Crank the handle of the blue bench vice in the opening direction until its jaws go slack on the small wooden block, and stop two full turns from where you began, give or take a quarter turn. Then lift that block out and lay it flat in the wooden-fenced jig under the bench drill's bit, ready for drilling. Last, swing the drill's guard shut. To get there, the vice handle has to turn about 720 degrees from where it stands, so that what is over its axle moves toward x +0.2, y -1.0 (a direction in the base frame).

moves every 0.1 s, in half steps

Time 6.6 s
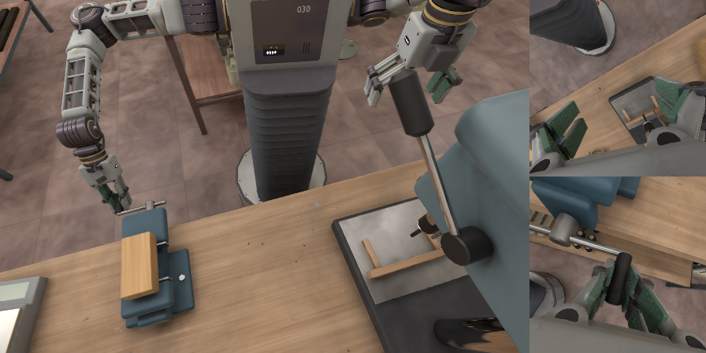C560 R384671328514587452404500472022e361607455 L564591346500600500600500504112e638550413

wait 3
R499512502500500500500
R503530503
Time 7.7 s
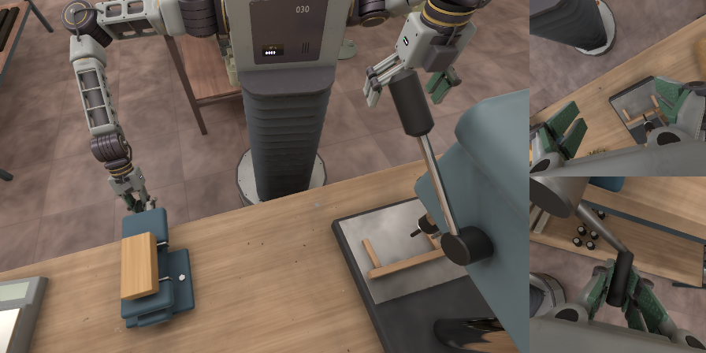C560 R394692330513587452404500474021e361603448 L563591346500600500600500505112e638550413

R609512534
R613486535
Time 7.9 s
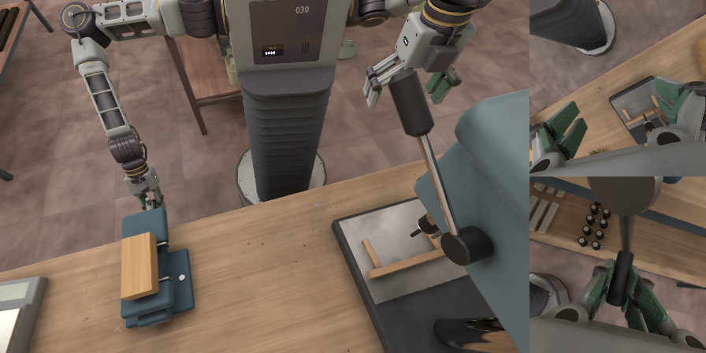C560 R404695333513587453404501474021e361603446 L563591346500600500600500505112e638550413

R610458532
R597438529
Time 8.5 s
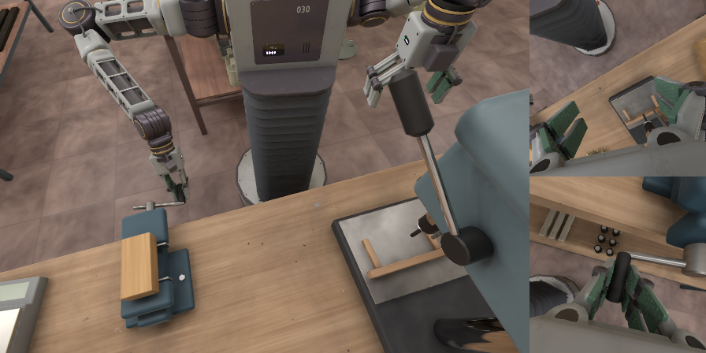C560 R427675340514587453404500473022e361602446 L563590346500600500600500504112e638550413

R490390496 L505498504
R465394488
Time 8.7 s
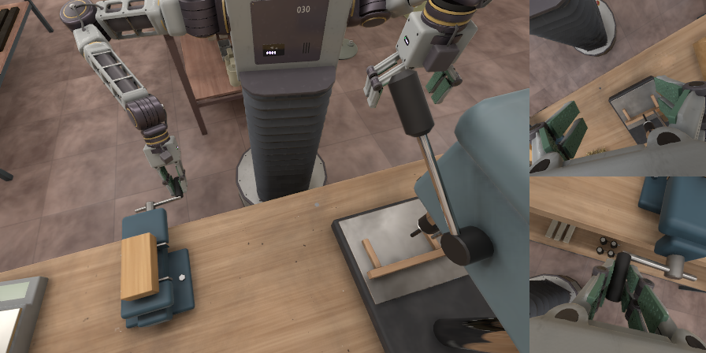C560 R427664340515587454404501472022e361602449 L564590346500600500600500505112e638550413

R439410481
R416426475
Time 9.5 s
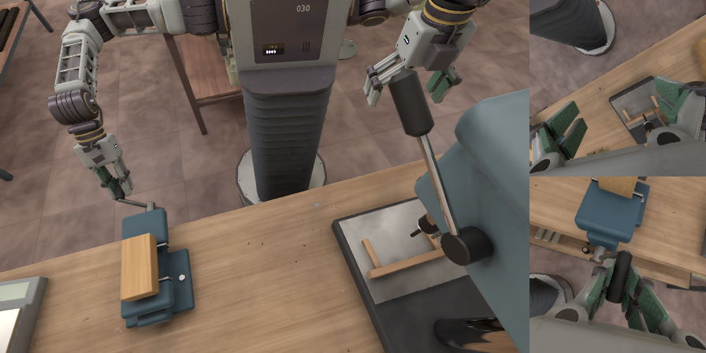C560 R392653329516586452404502472022e361604455 L563590346500600500600500504112e638550413

R447588485
R465596491
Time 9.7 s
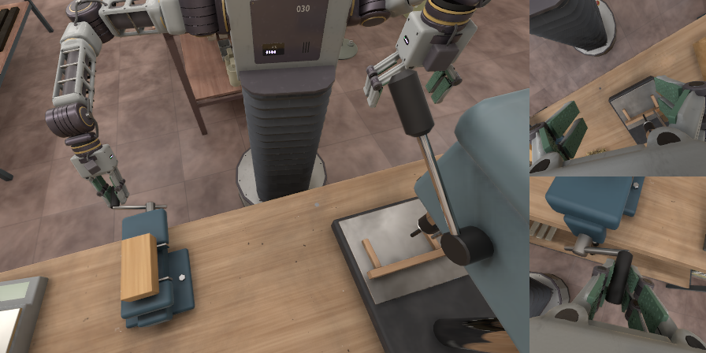C560 R386662327515586452404501472022e361603454 L564590346500600500600500505112e638550413

R490600499 L502498501
R513600506
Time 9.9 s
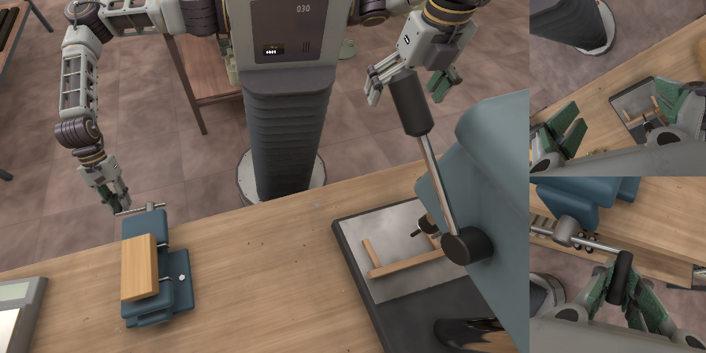C560 R384673327515586451404501472022e361603453 L564590346500600500600500505112e638550413

R539596513
R562582520 L503498503
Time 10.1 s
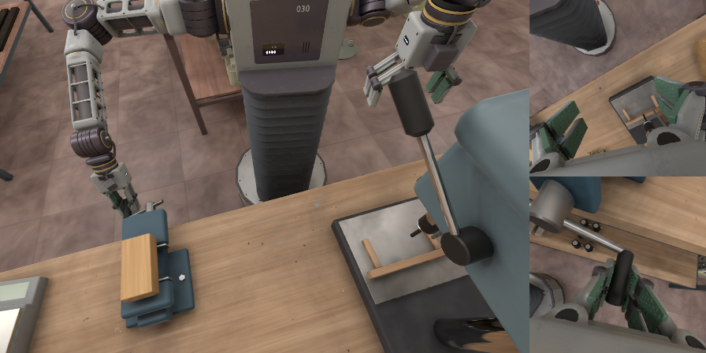C560 R387684327514586451404501473021e361602450 L563590346500600500600500505112e638550413

R583560527
R600540532
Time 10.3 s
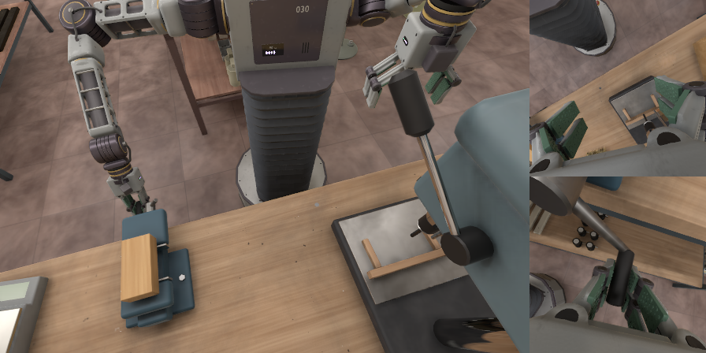C560 R393692329513587452404500474021e361602447 L563591346500600500600500504112e638550413

R613510535
R613482535
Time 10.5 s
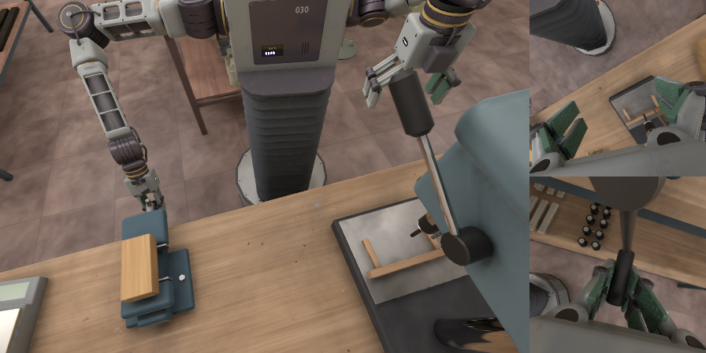C560 R404696332514587453404501473021e361602444 L563591345500600500600500504112e638550413

R607454532
R597436529
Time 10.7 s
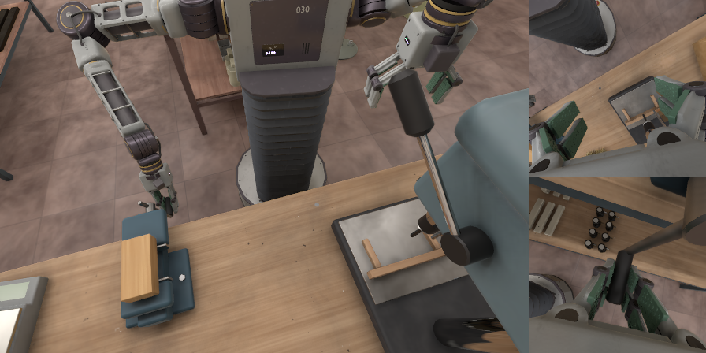C560 R415692335513587453404500473022e361602443 L564591346500600500600500505112e639550414

R580418524
R559406517
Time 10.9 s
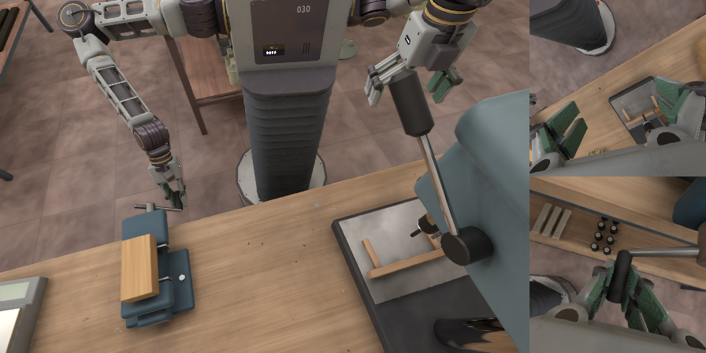C560 R423685338514587453404500473022e361601443 L564590346500600500600500504112e638550413

R536394510
R516390503e500502518
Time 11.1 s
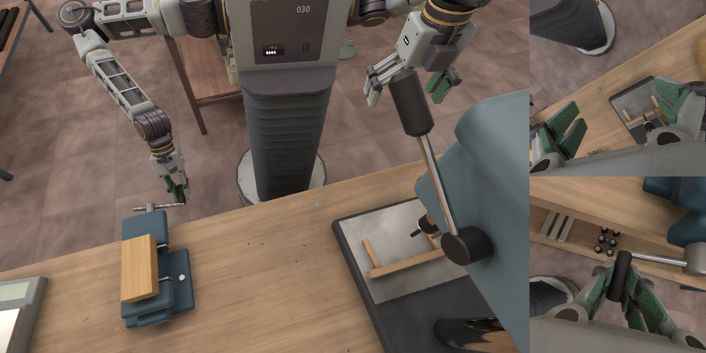C560 R427675339514587453404501472022e361601445 L563590346500600500600500504112e638550413

R488390495e502508523
R465392488
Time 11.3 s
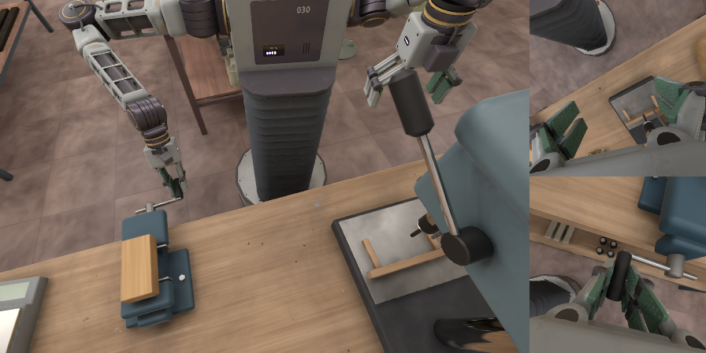C560 R427664339515587454404501472022e361602448 L564591346500600500600500505112e638550413

R439410481
R417428473
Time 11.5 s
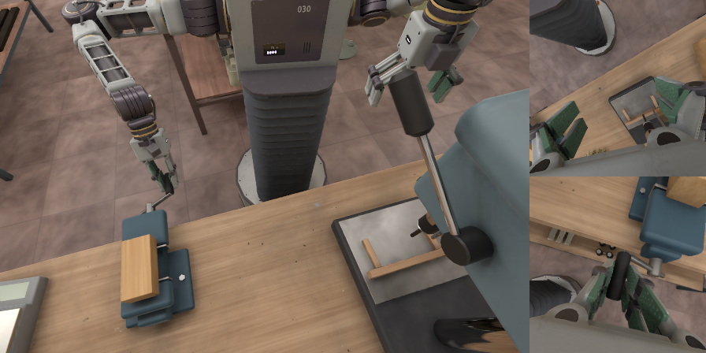C560 R423655338516587454404502472022e361602451 L564590346499600500600501505112e638550413

R399452467 L499498502
R386480464
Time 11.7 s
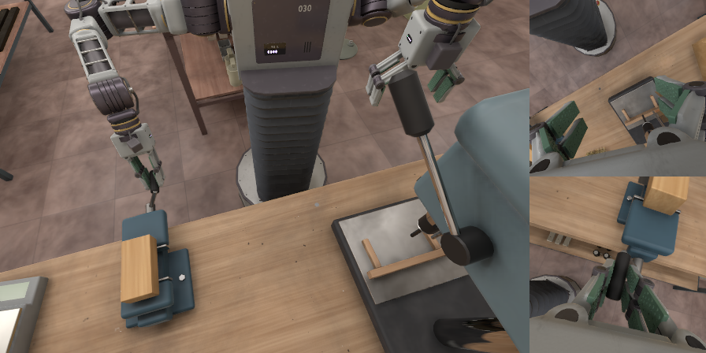C560 R414648335516587453404502472022e361602453 L565590347499600500600501504112e638550413

R383512464
R390536468
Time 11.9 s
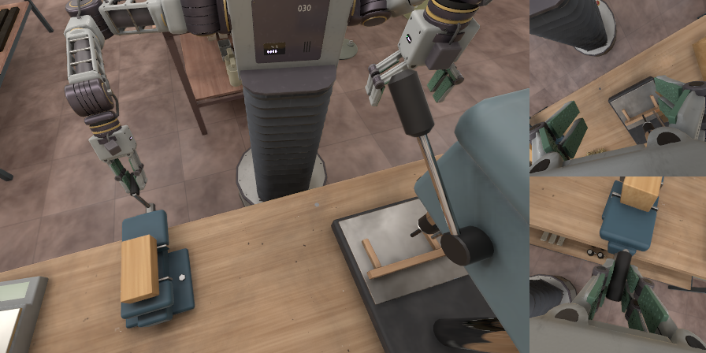C560 R403648332515586452404501472022e361602455 L564590347499600500600501504112e638550413

R407558472e500504497
R423572478e499504489 L502498501
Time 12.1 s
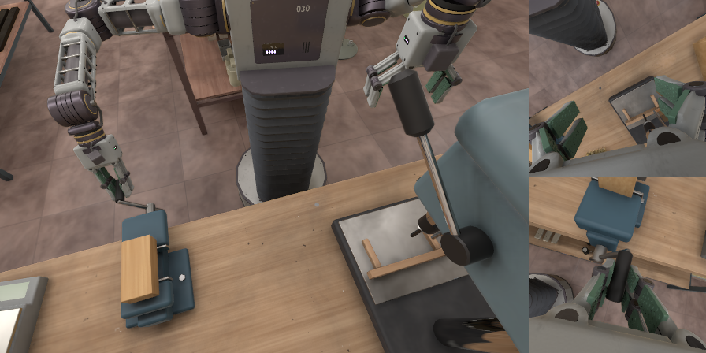C560 R392654329516586452404502472022e361603455 L563590346500600500600500504112e638550413

R447576485e499500486
R465574491e500500482
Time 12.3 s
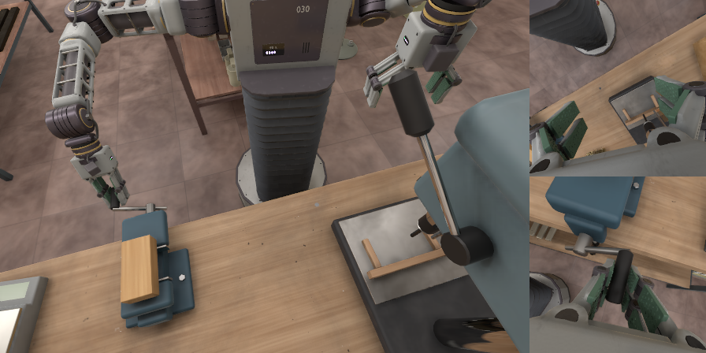C560 R387662327516587452404502472022e361603453 L564591346500600500600500505112e638551413

R483562496e499498486
R494544500
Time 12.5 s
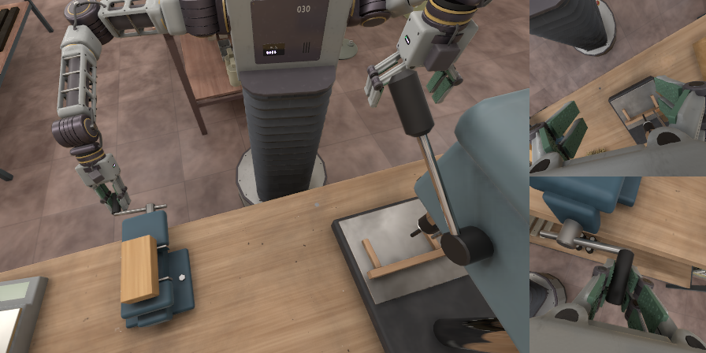C560 R385669326515586452404501472021e361603452 L564590346500600500600500505112e638550413

R499530502
hold
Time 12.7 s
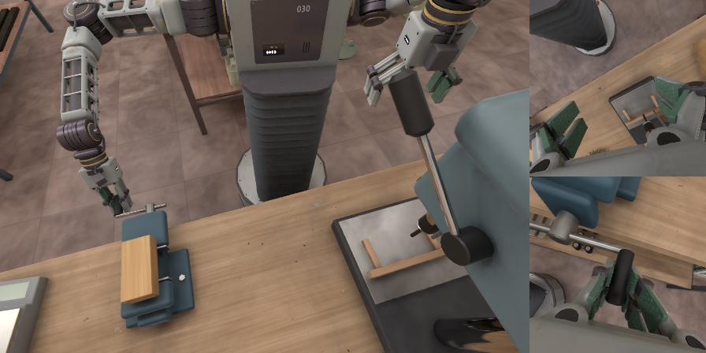C560 R385673326515586452404501472021e361603452 L564590346500600500600500504112e638550413

hold
hold
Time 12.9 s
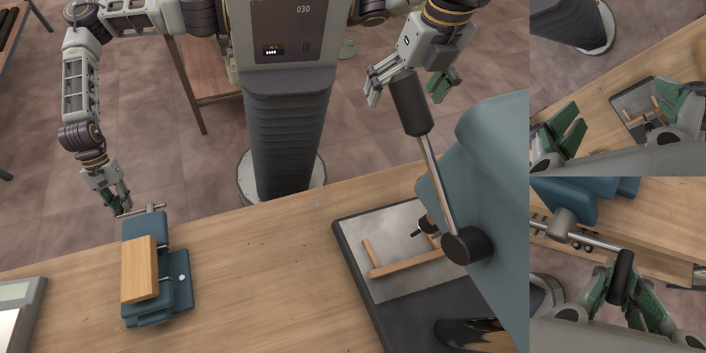C560 R384673326514586452404500472021e361603452 L563591346500600500600500504112e638550413

hold
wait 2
R500496503502500501533
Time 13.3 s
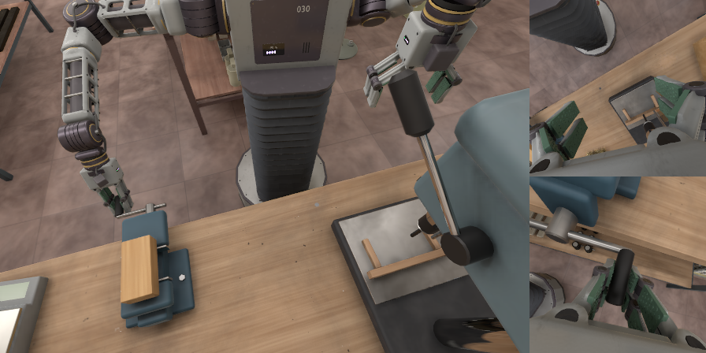C560 R384673326514586452404500472021e361603452 L563590346500600500600500504112e638550413

R502492504502500501535
R501478511500500500500
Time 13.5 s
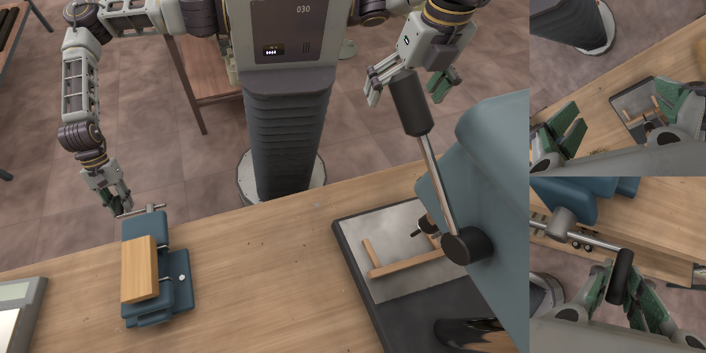C560 R384673326514587452404500472034e361603452 L563590346500600500600500505112e638550413

R499460520497500500540
R499436526496500499540
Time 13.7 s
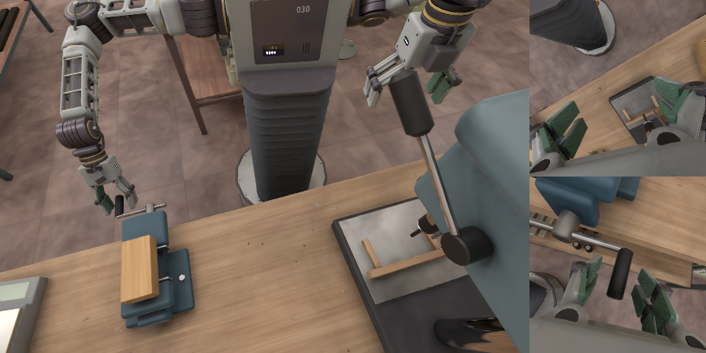C560 R384670328514586451404500472070e361603455 L563591346500600500600500504112e638550413

R503416524494500498537
R511402515493500499500
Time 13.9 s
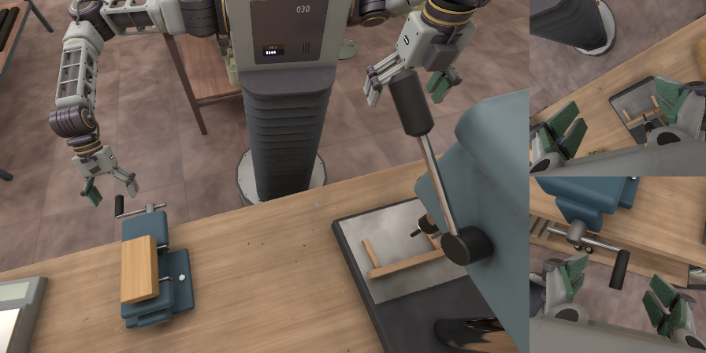C560 R384661330515585449404500472105e361604459 L563590346500600500600500504112e638550413

R521398500493500499500e502508501
R534404476494500498500
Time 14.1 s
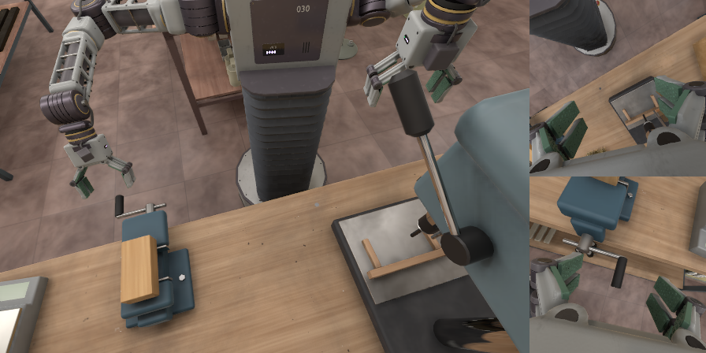C560 R386651331515584447404499472107e362605461 L564590346500600500600500505112e638550413

R544418456493500496500
R555442437491500498500
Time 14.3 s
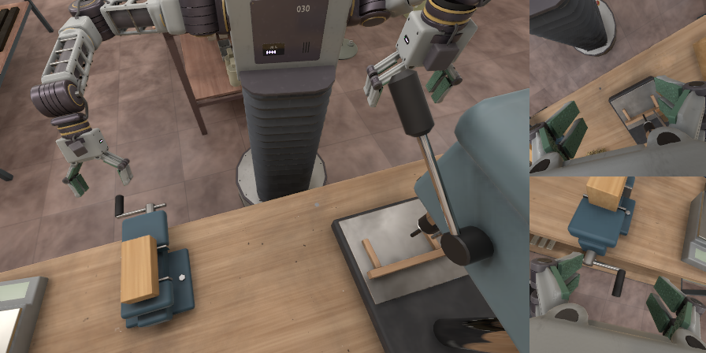C560 R390642326516582445404500472107e361604456 L563590346500600500600500505112e638550413

R559464424491500498500 L503498503
R561480418493500499500
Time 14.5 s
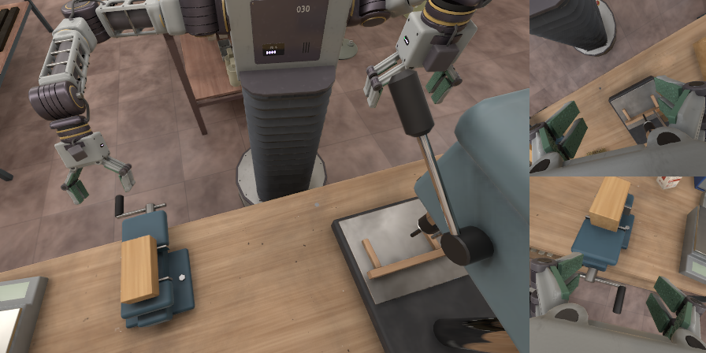C560 R396638318517580443404500472107e361601448 L563591346500600500600500504112e638550413

R561486418493500499500
R561488418491500498500
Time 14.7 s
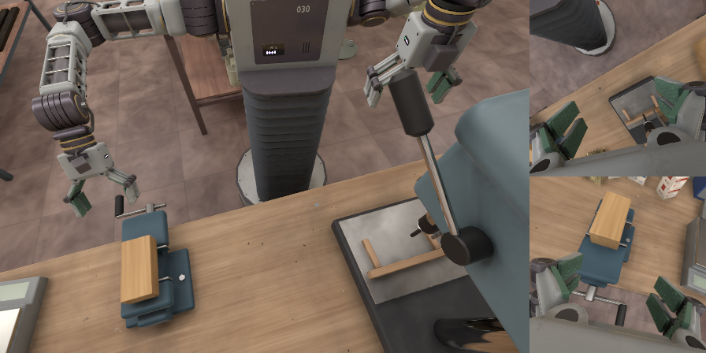C560 R403637309517579441404500472107e361598438 L564591346500600500600500504112e638550413

R560490417491502498500
R557490420491502498500
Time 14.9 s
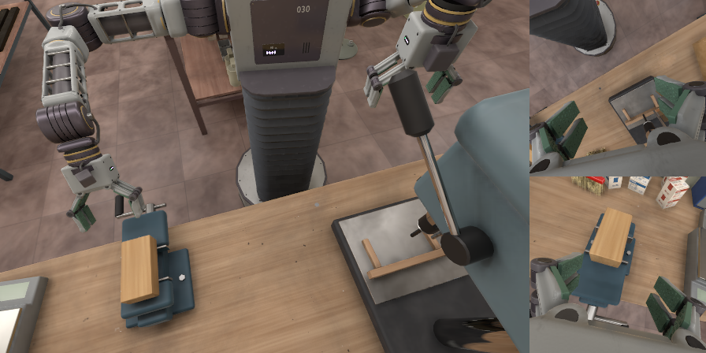C560 R409636299517577439404500473107e363596429 L564590346500600500600500504112e638550413

R553490427493500499500e526474419
R542490443493500499500e521478439
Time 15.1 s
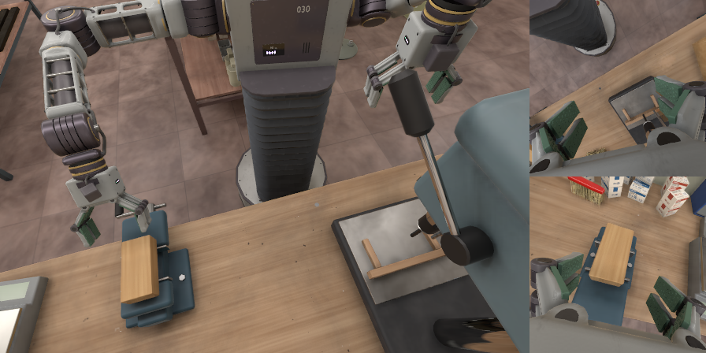C560 R415636291518576438404501473107e365593421 L564590346500600500600500505112e638550413

R527490463e517488456
R513496485
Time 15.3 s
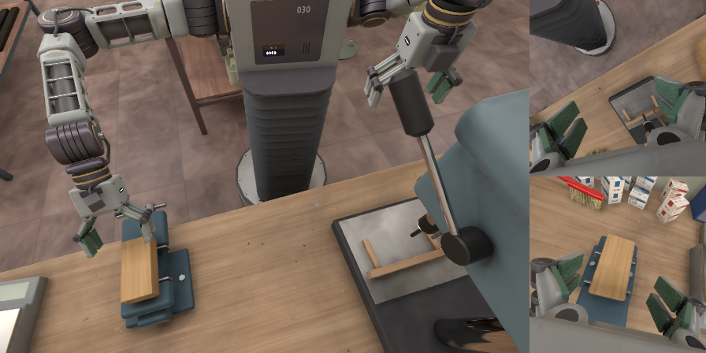C560 R418635286518575436404500473107e367592416 L564591346500600500600500504112e638550413

R504496498497500500500
hold
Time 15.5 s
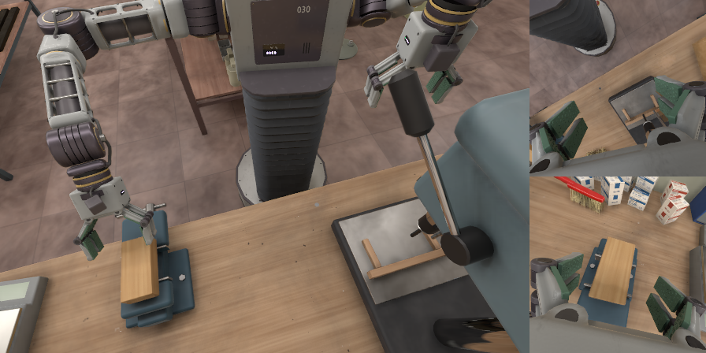C560 R418635286518575436404500473107e367592416 L564590346500600500600500504112e638550413

hold
R502496501
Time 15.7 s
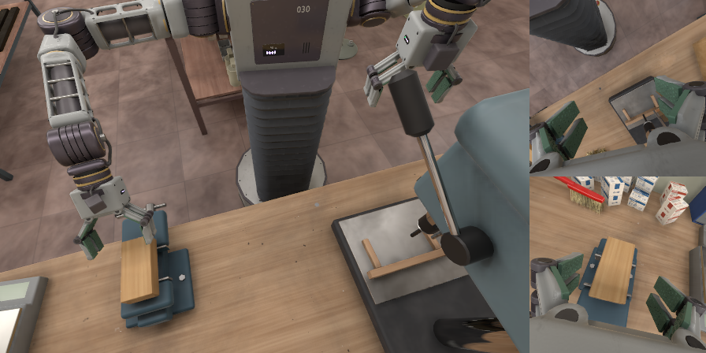C560 R418635286518574436404500473107e367592416 L564590346500600500600500505112e638550413

hold
hold
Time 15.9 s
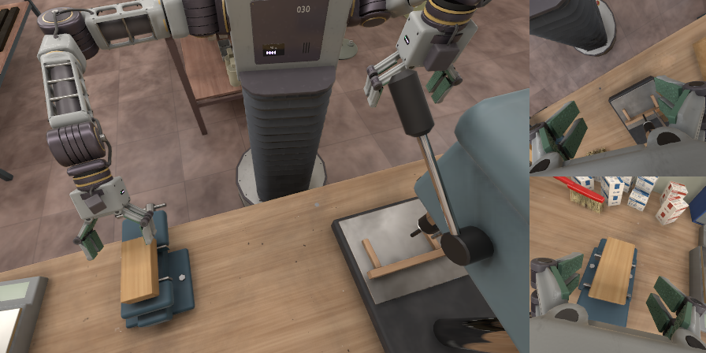C560 R418635286518574436404500473107e367592416 L564590346500600500600500505112e638550413

hold
R502498501
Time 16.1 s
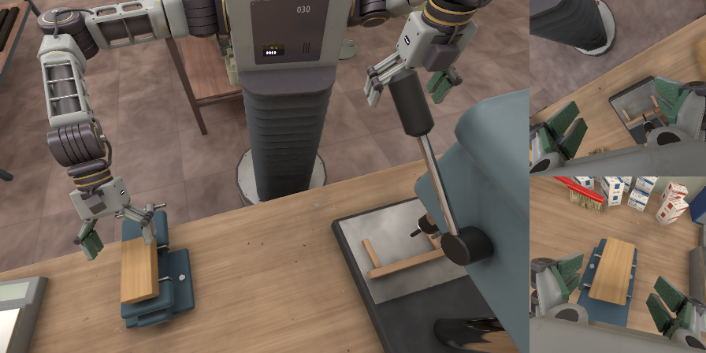C560 R418635286518574436404500473107e367592416 L564590346500600500600500505112e638550413

R505512491
R510526479500500500480
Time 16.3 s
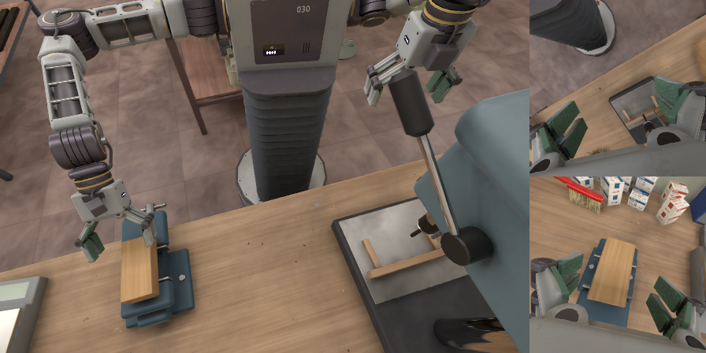C560 R419637284518574436404500473107e368592415 L564590346500600500600500505112e638550413

R511534475
R510534477
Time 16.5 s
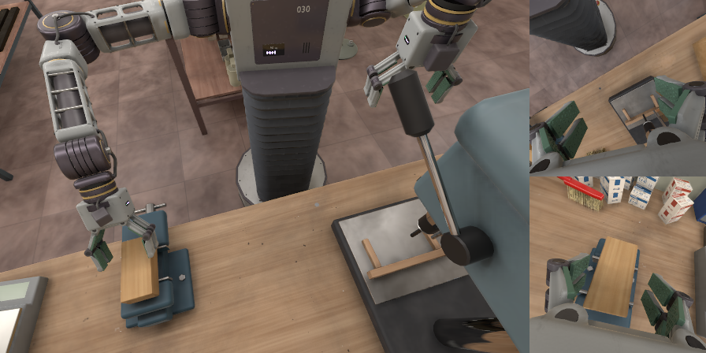C560 R420641281518575436404500473088e369592412 L564590346500600500600500504112e638550413

R509532481
R508526485
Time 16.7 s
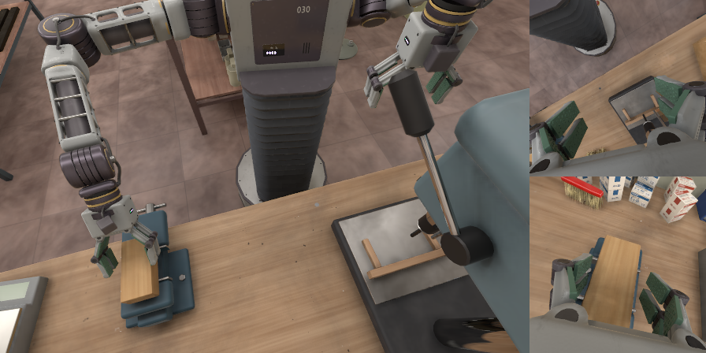C560 R421645279518575436404500473087e370593409 L564591346500600500600500504112e638550413

R505514494
hold
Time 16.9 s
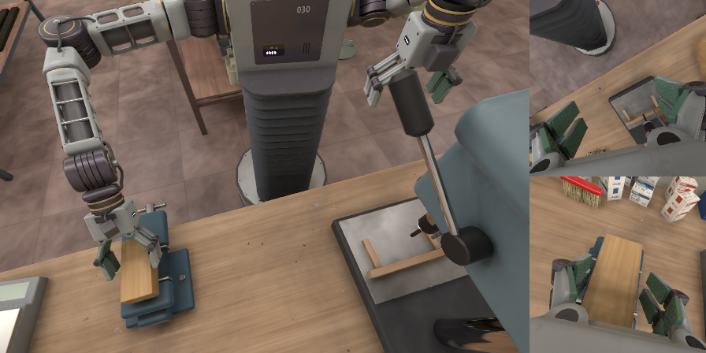C560 R421647278518574436404500473087e371593408 L564590346500600500600500504112e638550413

hold
R502496504499500502471
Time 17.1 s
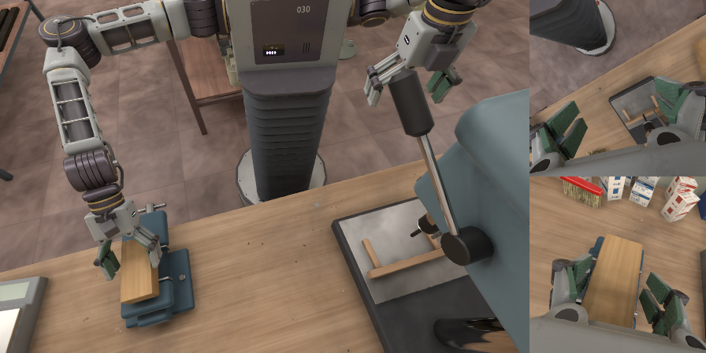C560 R421646278518574436404500473087e371593408 L564590346500600500600500504112e638550413

hold
hold
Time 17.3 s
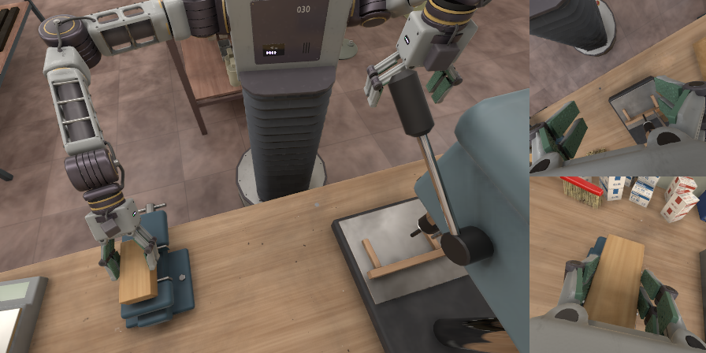C560 R421646278518574435404500473068e371593408 L564590346500600500600500505112e638550413

hold
R502494501
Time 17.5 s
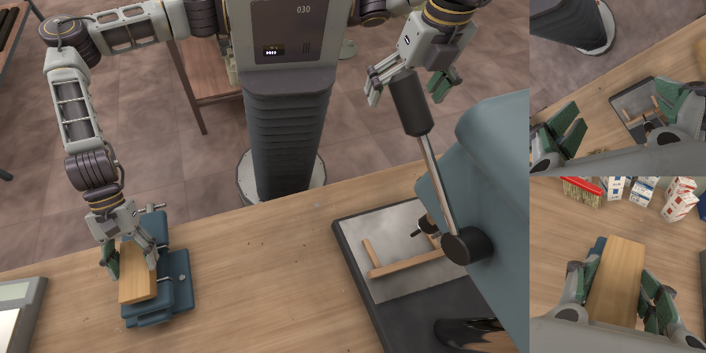C560 R421646278518574435404500473067e371593408 L564590346500600500600500505112e638550413

R500484503
R500472506
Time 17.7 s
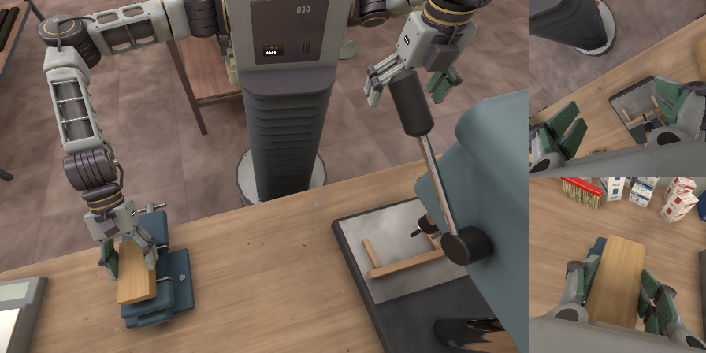C560 R421645278518574435404500473067e371593408 L564591346500600500600500505112e638550413

R499458510
R501452511
